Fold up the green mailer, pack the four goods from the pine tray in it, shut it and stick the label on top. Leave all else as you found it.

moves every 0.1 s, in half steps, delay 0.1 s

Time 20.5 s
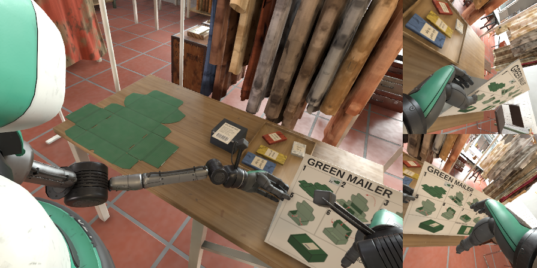C542 R588611303516598513578479560096t515488623i521606624m504606625r487607622l472604602e553572197 L570641351583510445456450425026t515474624i521433625m504433625r487432622l472430610e437623338

L469498517
L491500506
hold
hold
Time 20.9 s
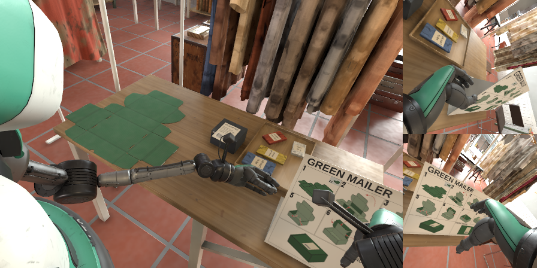C542 R588611304516598513578479560096t515488623i521606624m504606625r487607622l472604602e553572197 L563641355583510445456450425026t515474624i521433625m504433625r487432622l472430610e430624340

hold
B500505502
B499513505
B498522508
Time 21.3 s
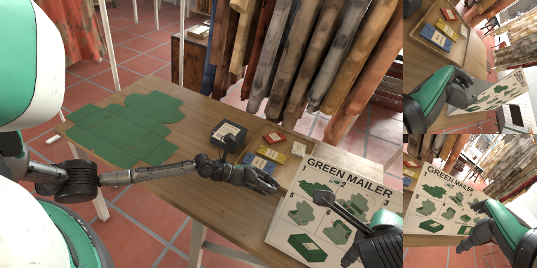C542 R588611304516598513578479560096t515488623i521606624m504606625r487607622l472604602e553572198 L563641355583510445456450425026t515474624i521433625m504433625r487432622l472430610e430624341

B498531512
L493498504 B498539515
B497545518
B496551520
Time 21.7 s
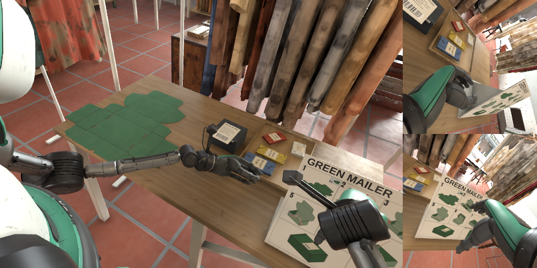C542 R576611317516598513575479562096t515488623i521606624m504606625r487607622l472604602e545572209 L549641367585510448459450423026t515474624i521433625m504433625r487432622l472430610e417624348

B496555521
B496557522
B495559523
B495559523
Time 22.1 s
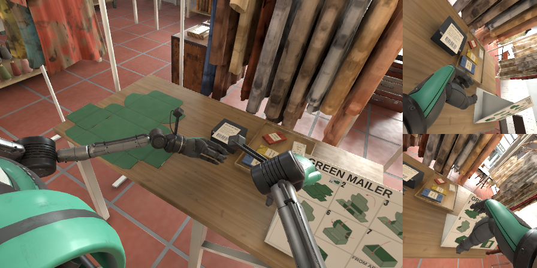C542 R553611339515598514571479567096t515488623i521606624m504606625r487607622l472604602e530572230 L524641388588510454464450421026t515474624i521433625m504433625r487432622l472430610e393624360

B496556521
B496552520
B496548519
B497541516
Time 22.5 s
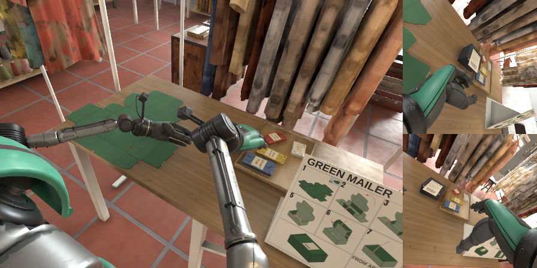C542 R528611361514598515567479572096t515488623i521606624m504606625r487607622l472604602e512572250 L495641408591509460469450419026t515474624i521433625m504433625r487432622l472430610e367624371

B498533513
B499526510
B499517506
hold
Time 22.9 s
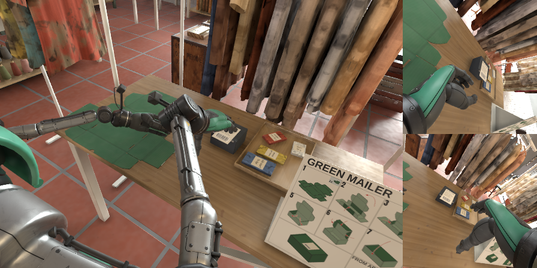C542 R512611374514598516564479574096t515488623i521606624m504606625r487607622l472604602e501572262 L477641419593509463472450418026t515474624i521433625m504433625r487432622l472430610e351624377

hold
hold
hold
hold
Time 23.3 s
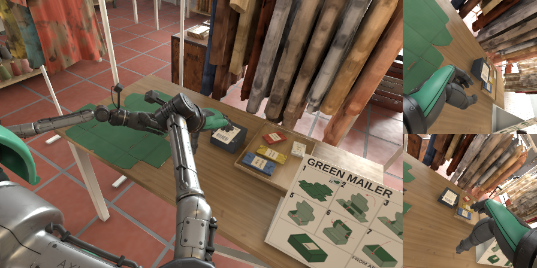C542 R511611374513598516563479575096t515488623i521606624m504606625r487607622l472604602e499572263 L476641419593510464473450418026t515474624i521433625m504433625r487432622l472430610e349624378

hold
hold
hold
hold
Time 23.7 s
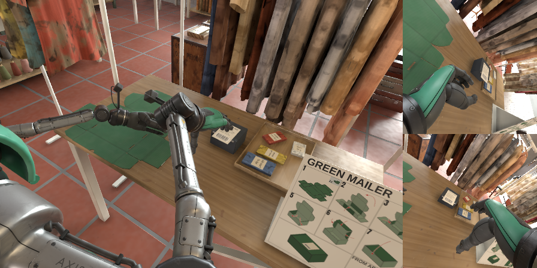C542 R510611375513598516563479575096t515488623i521606624m504606625r487607622l472604602e499572263 L476641420593509464473450418026t515474624i521433625m504433625r487432622l472430610e349624378

hold
hold
Rr500499500
Ri501500500m501500500r500482501l500494503
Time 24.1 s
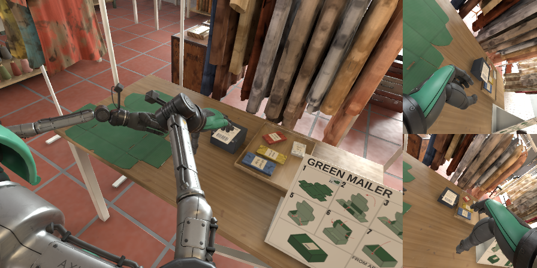C542 R511611375513598516563479575096t515488623i521606624m504606625r487607622l472604602e499572263 L476641419593510464473450418026t515474624i521433625m504433625r487432622l472430610e349624377

Ri502500500r501452490l503467507
Ri502500500m502500500r502438461l507441489
Rr502457450l507444460
Rl502472455
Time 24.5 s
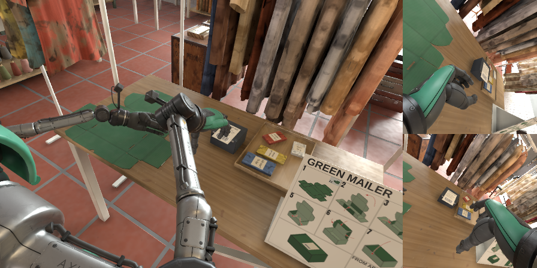C542 R511611375513598516563479575096t515488623i523606624m505606625r488556608l476568607e499572263 L476641419593510464473450418026t515474624i521433625m504433625r487432622l472430610e349624377

Rr501498481l501496470
Rl501501492
R498502502t500502501i500495501m500498500r500500495l501500496 L496500503500500502500t500503500i500498500m500497500r500497500l500497500
R486522523496498503500t500507501i500489501m500492500 L470504521508506511500t500508500i500492500m500492500r500492500l500492500
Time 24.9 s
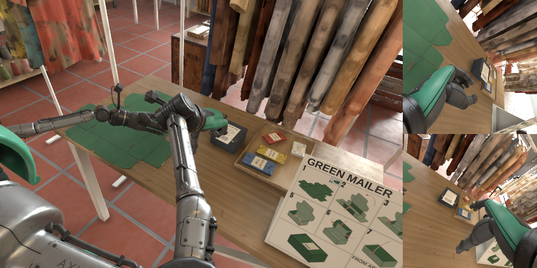C542 R511611375513598516563479575096t515488623i523606624m506606625r490540569l478539562e499572263 L476641420593510464473450418026t515474624i521433625m504433625r487432622l472430610e349624377

R469546549493496506500t500511501i501488501m500488500 L436510544519512521500t500513500i500487500m500487500r500488500l501489500
R460556565493494506500t500507501i501495500m500488500 L420512557522514526500t500516500i500484500m500484500r500484500l500484500
R459558568493494504500t500505500i500497500m500495500 L418512560522514526500t500518500i500483500m500483500r500485500l501486499
R458558564493496504500t500503500 L419512555522516526500t500518500i500483500m500483500r500483500l500487497
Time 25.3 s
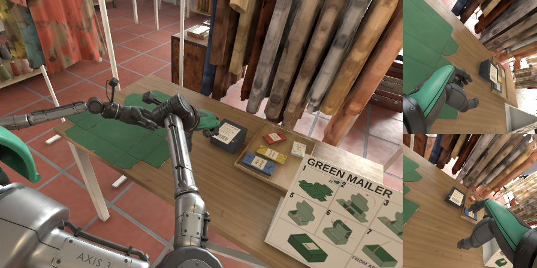C542 R505619383509599512562485577081t515498624i524593626m506595625r490540566l479539560e499586274 L464644427588526460474456414052t515486624i521419626m504420625r487419622l472417610e341621384

R460556561493496506500t500514501i499493501m500496500r500501498l500500498 L421510553522516528500t500516500i500484500m500483500r500484500l500487494
R462556563493494506500t500502500i500499500m500499500r500501500l500500499 L421510553522516528500t500514498i500489499m500485500r500485500
R462558563493494506500t500508500i500496500m500495500r500500499 L421512553522514526500i500493498r500490499e460464533
R460558563493494506500t500495499i501503499m500501500r500500501l500500501 L421514555522514526500l499494497e461466530
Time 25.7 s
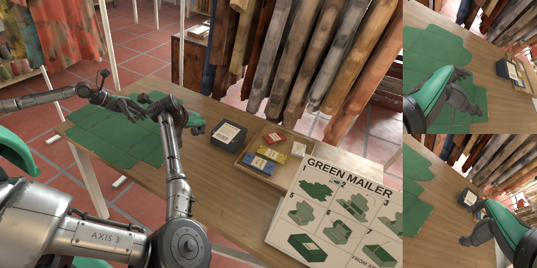C542 R497630395506600507560491580070t515506625i523589626m506591625r490540565l479539559e494599290 L449647437577547457472464411092t515506625i521399626m504400625r487400622l473404606e330615392

R460558563493494504500 L421512555522516528500t500502500l499494497e468468525
R462558563493496506500i500503500r500500501 L421514553522516528500l499495497
R464554563495496505500 L421512553524514528500
R461558561495494505500 L423514551522514528500
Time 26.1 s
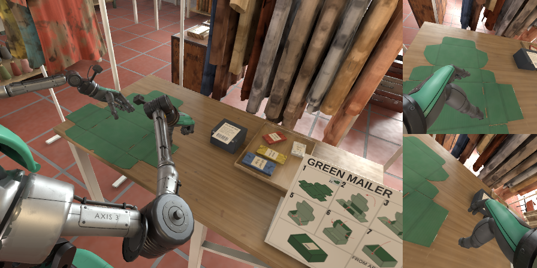C542 R487645411501600500556500583074t515502624i524592625m506592625r490540566l478539559e487605306 L428651451558571459468474409096t515512623i521399626m504394625r487393621l472397603e323608398

R461558561493494506500e463506567 L423512551522514526500
R462558563493496506500e457500570 L423514553522514526500
R465554560495496505500 L423516553522514528500
R477534539 L423514553522514528500
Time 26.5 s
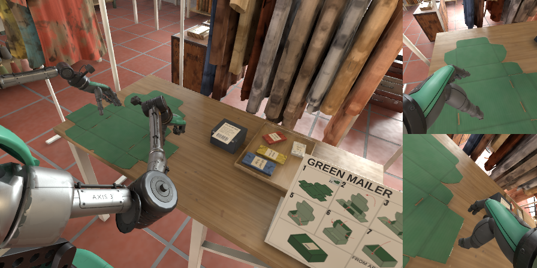C542 R478658424497600493552508585075t515502624i524592626m506592625r490540566l478539559e478607321 L410655462537587468463482409096t515512623i521399626m504394625r487393621l473399604e318602400

R492512512500500500500 L423516551522516528500
L424514548524516528500
L426512548524514526500
R502500500 L432514545519512525500
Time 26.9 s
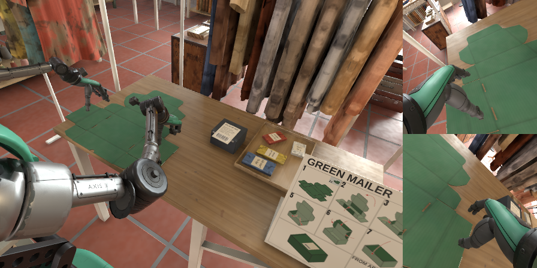C542 R475662429496600492551509585075t515502624i524592626m506592625r490540566l478539559e473607327 L392659474515597480455489411096t515512623i521399626m504394625r487393621l473399604e314599402

L441514539517510521500
L459510527513508514500
L475504515508504509500
L489500506
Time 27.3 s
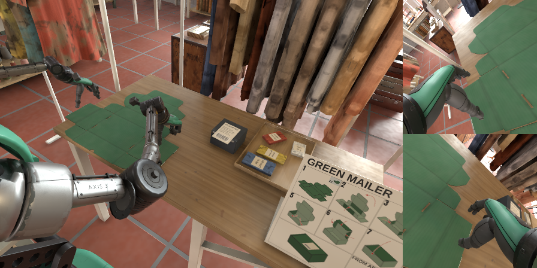C542 R475662430496600492551509585075t515502624i524592626m506592625r490540566l478539559e473607327 L379662483499600492449493414096t515512623i521399626m504394625r487393621l473399604e312597402

L496498503502500502500
hold
hold
hold
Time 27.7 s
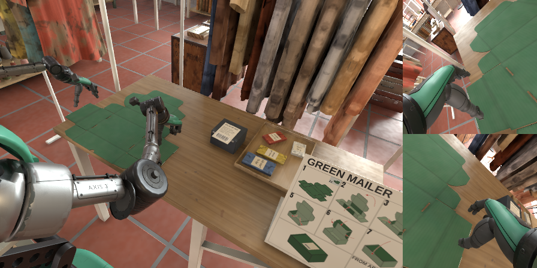C542 R475662429496600492551509585075t515502624i524592626m506592625r490540566l478539559e473607327 L377662484496600494449493414096t515512623i521399626m504394625r487393621l473399604e312597402

Re494506499
R500498500e479520498
Re465532499
R498500500e457534499 Le499494504
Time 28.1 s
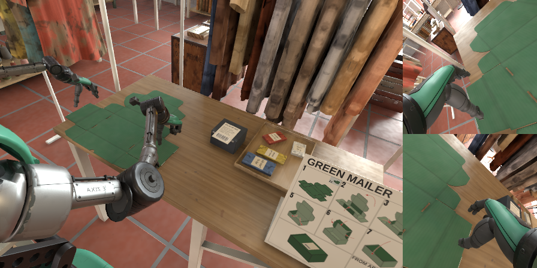C542 R475662430495600492551509585075t515502624i524592626m506592625r490540566l478539559e471609327 L377662484496600494449493414096t515512623i521399626m504394625r487393621l473399604e312597402

Re453532501
Re450528504
Re448524505
R498498500500498500500e446520507
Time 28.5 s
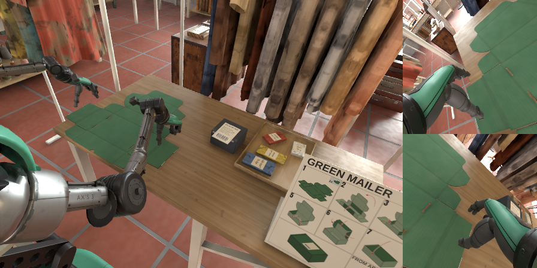C542 R475662430495600492551509585075t515502624i524592626m506592625r490540566l478539559e461615327 L377662484497600494449493414096t515512623i521399626m504394625r487393621l473399604e312596403

Re455514507
R500500500
hold
hold
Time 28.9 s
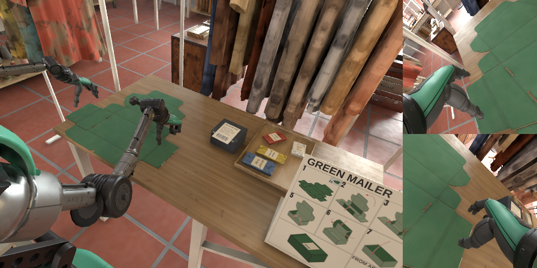C542 R475662429495600492551510586075t515502624i524592626m506592625r490540566l478539559e453618328 L377662484497600494449493414096t515512623i521399626m504394625r487393621l473399604e312596403

hold
L502500500e504508497
Le508522490
Le513532485
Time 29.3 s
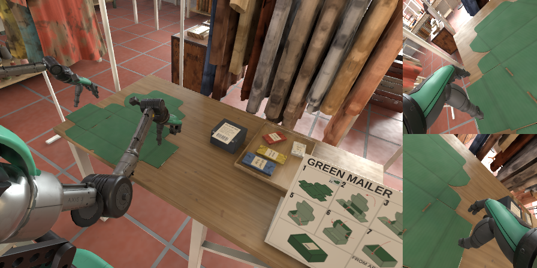C542 R475662430495600492551509586075t515502624i524592626m506592625r490540566l478539559e453618328 L377662484497600494449493414096t515512623i521399626m504394625r487393621l473399604e312596402

Le517534482
Le519534482
Le521534481
Le525534481
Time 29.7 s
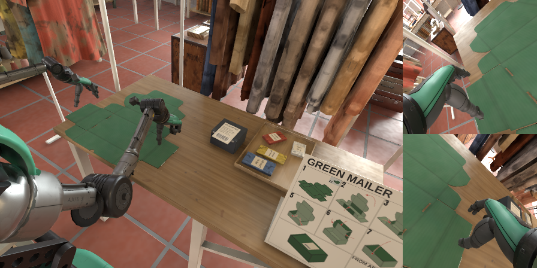C542 R475662430495600492551509586075t515502624i524592626m506592625r490540566l478539559e453618328 L377662484497600494449493414096t515512623i521399626m504394625r487393621l473399604e316604399

L500498500e529534480
Le525526485
hold
hold
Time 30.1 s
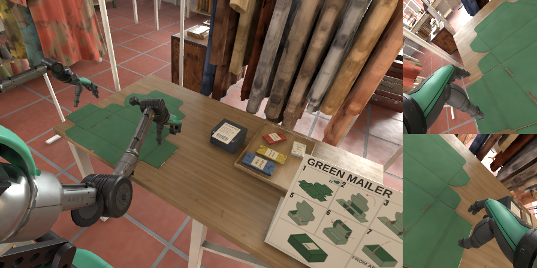C542 R475662430495600492551509586075t515502624i524592626m506592625r490540566l478539559e453618328 L377663484497600494449493414096t515512623i521399626m504394625r487393621l473399604e321610395

hold
R500520500e505500497 L504520497
R500540500e513498495 L509542496
R502542500e518496496 L511546496
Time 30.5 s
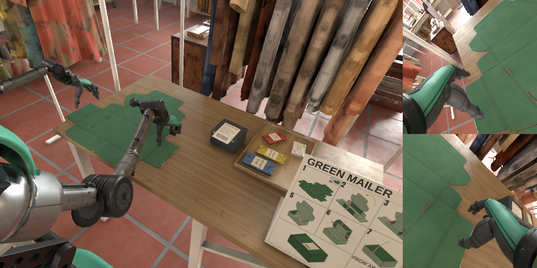C542 R475664430495600492551509586075t515502624i524592626m506592625r490540566l478539559e453618328 L377664483497600494449493414096t515512623i521399626m504394625r487393621l473399604e322611395

R502534502e516494499 L510536498
R500526500e508496498 L505528497
R501518496t500504500i500498500m500497500e505500497 L505520495
R510510482t500510500i500493500m500492500e515504483 L512510479
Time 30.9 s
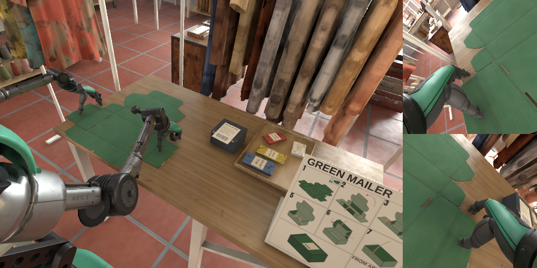C542 R475672430495600492551509586075t515502624i524592626m506592625r490540566l478539559e456617328 L380673483496600494449493414096t515512623i521399626m504394625r487393621l473399604e325612394

R520508467t500513500i500489500m500488500e530506469 L521504463
R526508458498502500500t500512500i500489500m500488500e537506462 L529504453
R529508453t500511500i500488500m500488500e530508459 L532504448498502500500i500495498
R529508451t500509500i499488500m500503500e522510459 L532502448i501494498m501502500
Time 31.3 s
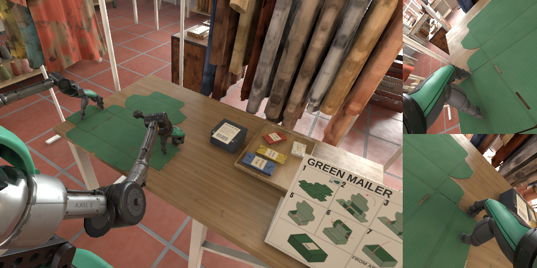C542 R479672424496600493551508586050t515516624i524582625m506579625r490540566l478539559e462618322 L384674475497600495449494414096t515512623i520399626m504393625r487393621l473399604e323615390

R529506451496500503500t500502500i499498500m500498500e521510461 L532502448i501494498
R529506451t500505499i499497499m500495499r500500499l500500499 L534504446i502494498
R529506453494502501500m500492499r500500498l500500498 L534504446m500501501
R531506453t500504499i499496500m500495499r500500498 L532502446
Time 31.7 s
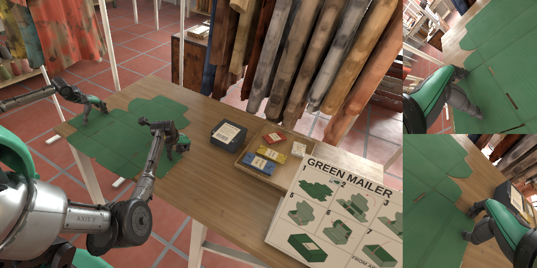C542 R485673414495600493551509585037t515523624i524576625m506574625r490540565l478539559e467620313 L391674464497600495449494414096t515512623i521392623m504393625r487393621l473399604e322619385

R529506453t500504500i500497501m500496500r500500498 L532502446
R529506453i500497500l501500499 L532504446498502502500i500502501
R529506451496500503500t500505500i500496500m500496500l501501499 L532504446i499503501
R529506451t499496501i500498500m500501501r500500502l500500502 L532504446
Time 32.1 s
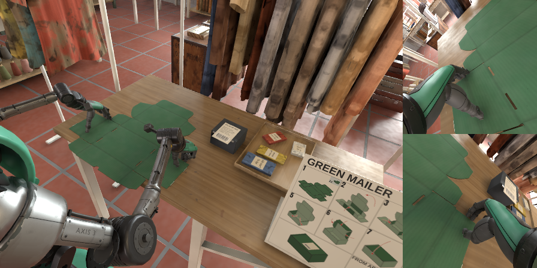C542 R492673405495600492552510585028t516527624i524572625m506569625r490540563l479539557e470621304 L398674453497600495448494414096t515512623i522392623m503393625r487393621l473399604e322622381

R529506453l500500502 L534504448
R529506453496500501500m500503501r500500502 L534504446m502502500
R529506453t500498500i499501501r500500501 L532504446
R524506456r500500501l500500501 L525504452
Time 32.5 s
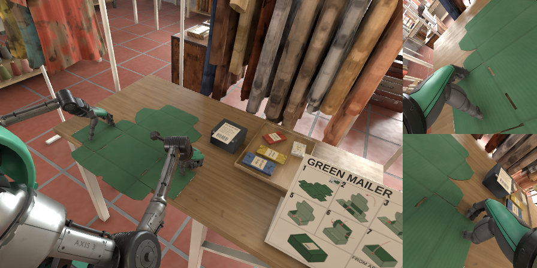C542 R498673395494599491552511585032t515523624i524570625m506570625r490540565l478539559e473621296 L405674442497600495449494414096t515512623i521394624m503393625r487393621l473399604e323625376

R519506461496502501500i499501501 L520504459m502502501
R508506470 L508504470498502500500
R498504478 L498502480
R496490489 L491486494496502501500m501503501
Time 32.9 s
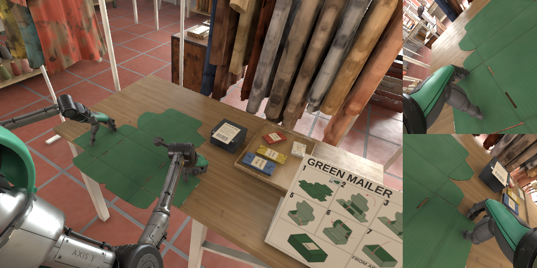C542 R501672389494599491552511585034t515523624i523572626m506571626r490540566l478539560e475620289 L408674435497600496448495415096t515512623i521394624m505393625r487393621l473399604e324627373

R495472497500498500500t500503500i500497499m500496499 L489468508494500499500
R476466495509492496500t500505500m500494499 L494462522488496492500m499501500
R452474485519484494500m500495500 L501468524478494484500m499499499
R432482477527480492500t500504500m500496500 L505474525471492477500m499498499
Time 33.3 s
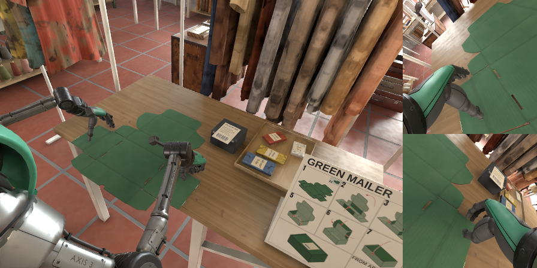C542 R497668387496600495549506587026t515526624i523569625m506567625r490540566l478539560e475620285 L407668437501599489449491415096t515512623i521394624m505395626r487393621l473399604e323626374

R419488472533476491500t500504500i500501500m500496500 L508476529468490472500
R414492469535474491500t500504500m500495500 L508480529465490470500
R414490471535474491500t500504500m500495500 L508482529466490472500
R412490471535474491500t500504500m500495500 L510482529466490472500
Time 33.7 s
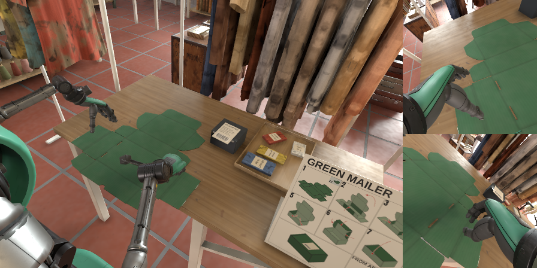C542 R480665381502598519532481593020t515531624i523570625m506561625r490540566l478539560e471619267 L409663442523591465452479415096t515512623i521394624m504394625r487393621l473399604e326625378

R414492471534474489500t500504500m500495500 L510484529465490470500
R414494471534474489500t500504500i500501500m500495500 L508484529466488472500
R412496471535474491500t500504500m500495500 L510484527466488472500
R411502475529478492500t500504500m500495500 L510484527468488472500
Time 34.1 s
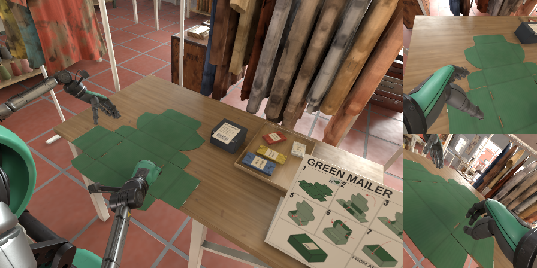C542 R464663377504591541515459590013t515535624i523570625m506556625r490540566l478539560e462617251 L412659447541575448453469417096t515512623i521394624m504394625r487393621l473399604e332622383

R410512480521484494500t500504500m500496500 L510486527468490472500
R405522485512492498500t500504500 L510486527466490472500
R410526488t500504500 L510486527466488472500
R443518493t500504499i500498500m500497499 L510486527466488472500
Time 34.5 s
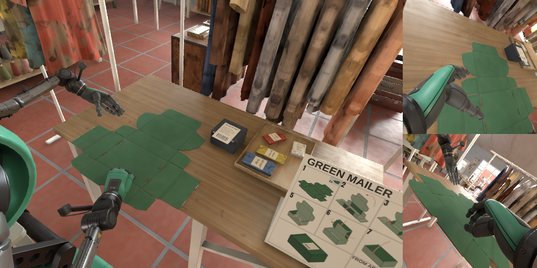C542 R442665372502583556503444583006t515540625i523571625m506551625r490540566l478539560e447618243 L415654453562545435451457424096t515512623i521394624m504394625r487393621l473399604e338619388

Rt501515494i500492499m499492496r500500498l501500498 L509488525468490474500
Rt500502500i500496500m500499500r499500500l501500500 L509492514481494486500
R502500500i500497500r500500501
Ri500497501m501501500r500500501l500500501
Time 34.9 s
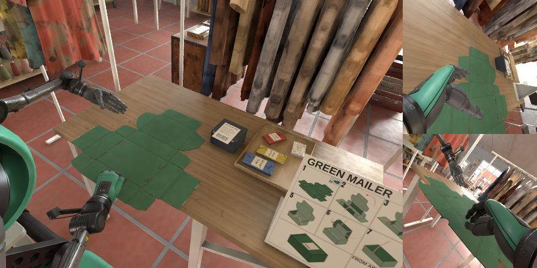C542 R438667371502583556503444583000t516544624i523566625m506550626r490540565l479539559e440619243 L418651457571522433448451430096t515512623i521394624m504394625r487393621l473399604e344613394

hold
Ri500496500
Ri500494500
Ri500494500
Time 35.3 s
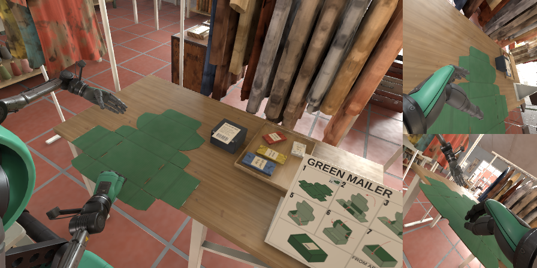C542 R437667371502583556503444583000t517544625i523562626m507551626r490540566l479539560e440619243 L417651457571523433448451429096t515512623i521394624m504394625r487393621l473399604e344613393

Ri500494500 Le481496506
Ri500494500 Le468492513
Ri500494500 L498500498500500498500e470490512
Rt499504499i500497499m499497499r500500499l500500499 Le474490513
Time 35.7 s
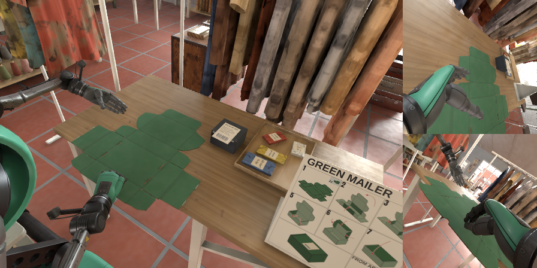C542 R438667371502583556503444583000t516543625i524555626m507551626r490540566l479539560e440619243 L417651457570523433448451429096t515512623i521394624m504394625r487393621l473399604e341612395

Rr500500497l500500497 Le474486513
Rm500498499 Le477486515
Rr500500498 Le479484515
Rt499504498i499498499m500498499r500501498l501501499 Le480482514
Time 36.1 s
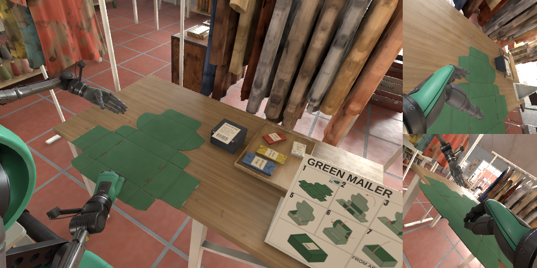C542 R438667371502583556503444583000t516544625i524554626m506550625r490540564l478539557e440619243 L417651457571522433448452429096t515512623i521394624m504394625r487393621l473399604e335609398

Rr500501498l501501499 Le482482514
Rl500501499
Rr500500499l500500499
Rr500500499
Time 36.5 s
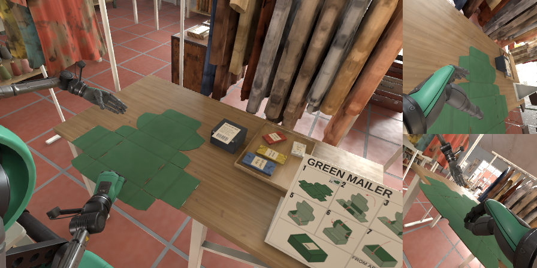C542 R437667371502583556503444583000t516544624i524554625m506550625r490541562l479540556e440619243 L417651457571522433448452429096t515512623i521394624m504394625r487393621l473399604e332606400

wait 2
R498520511502500500500 L502508502
R500538518506500501500 L502516502
R500544512512500500500 L505520503
R500540502520500498500 L505520503
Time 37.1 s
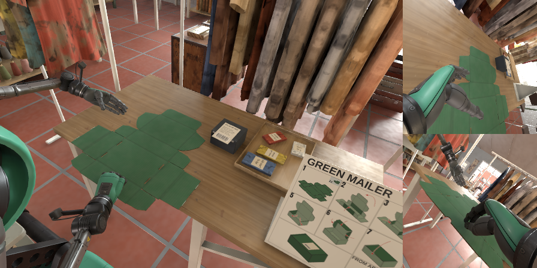C542 R437671373502582558503442582000t516544624i524554625m506550625r490541561l479540555e438621245 L418653457571522433448452429096t515512623i521394624m504394625r487393621l473399604e334606400

R502536498522500499500 L504518501
R502534500520500500500t500515494i498491497m499492496 L504518501
R502532502518500500500t500509497i499495498m500495497r500500497l501501498 L510518498
R504528501516500499500t499503499i500498499m500498499 L517514494
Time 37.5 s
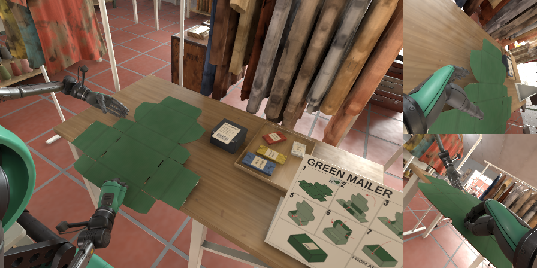C542 R438678374502573568502432573000t516545624i524554625m506550625r490541561l479540555e433623249 L418657457571522433448452429096t515512623i521394624m504394625r487393621l473399604e339605401

R504516501510500500500t499501499r500501498l500500498 L528510488498500502500
Rt499502499m500499500r500501500l500499500 L539506480496500503500
Rr500500501 L550502473496500503500
Rm500499499l500500501 L555500468496500503500
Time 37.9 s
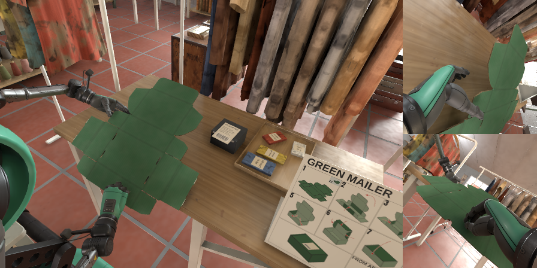C542 R438682375502566575502425566000t516544624i524554625m506550625r490541559l479540553e431625252 L424660455571522433449450430096t515512623i521394624m504394625r487393621l473399604e343605400

Rr500500501 L557498468496500503500
R500498502l500500501 L551500471496500503500
R498482502490500500500 L533500483
R497462505480502500500 L511500494
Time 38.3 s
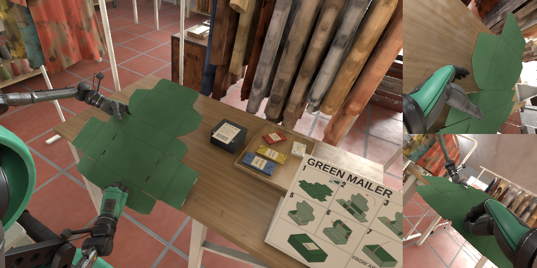C542 R438682375502566575502425566000t516544624i524554625m506550625r490541560l478540554e431625251 L436660448570521432449447432096t515512623i521394624m504394625r487393621l473399604e347607398

R499454516485506499500 L500500500
R505452536498512498500t500502499m499499500
R514454558510520498500
R517460572518522498500
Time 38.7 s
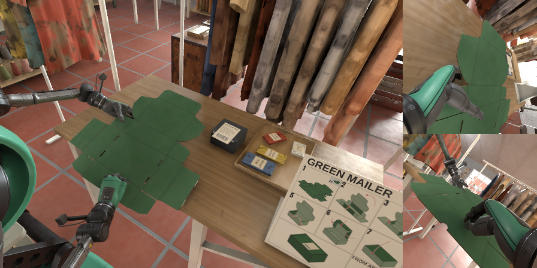C542 R438673378506573569505431572000t516544624i524554625m506551625r490541560l478540555e429624250 L438660447570521432450447432096t515512623i521394624m504394625r487393621l473399604e347607398

R517476574516518499500
R516492570510512498500
R515506562506506499500
R515516552t500503499m501499499
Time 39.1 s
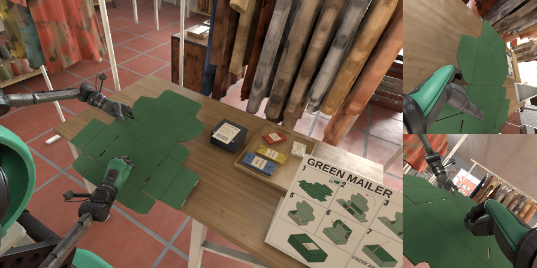C542 R442667394516565574514424564000t516544624i524554625m505550625r490541560l478540555e418630264 L438660447570521432450447432096t515512623i521394624m504394625r487393621l473399604e347607398

R508522531
R502524510 Li500501500
R500528500t500507497i499495498m500496498r500500501
R500532500t502518491i497488495m499489494
